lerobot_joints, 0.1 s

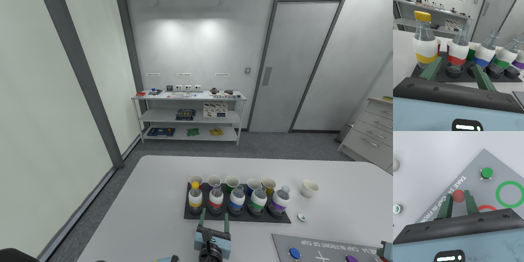R joints 70 77 -77 97 -139 46 70, 498 -553 67, 50 -26 -83, -46 -89 0, 29. L joints 43 16 -75 106 -53 -80 -99, 467 25 107, 98 3 -18, 3 -100 -2, 76. Torso joints 454. Base. Camera 173 23 645, 84 22 -49, 25 -97 0
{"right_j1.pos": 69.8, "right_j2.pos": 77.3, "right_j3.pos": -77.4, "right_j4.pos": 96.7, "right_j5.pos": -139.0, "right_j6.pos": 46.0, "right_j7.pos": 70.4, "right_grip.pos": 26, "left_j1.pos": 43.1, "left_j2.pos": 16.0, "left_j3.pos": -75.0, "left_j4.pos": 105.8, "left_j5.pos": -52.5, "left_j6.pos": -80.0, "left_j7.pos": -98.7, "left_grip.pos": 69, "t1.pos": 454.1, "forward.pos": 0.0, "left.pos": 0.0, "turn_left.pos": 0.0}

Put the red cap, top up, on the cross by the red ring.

{"right_j1.pos": 69.4, "right_j2.pos": 76.9, "right_j3.pos": -77.1, "right_j4.pos": 94.8, "right_j5.pos": -139.1, "right_j6.pos": 45.8, "right_j7.pos": 71.2, "right_grip.pos": 0, "left_j1.pos": 43.0, "left_j2.pos": 16.0, "left_j3.pos": -75.0, "left_j4.pos": 105.8, "left_j5.pos": -52.6, "left_j6.pos": -80.0, "left_j7.pos": -98.7, "left_grip.pos": 69, "t1.pos": 454.1, "forward.pos": 0.0, "left.pos": -0.1, "turn_left.pos": 0.0}
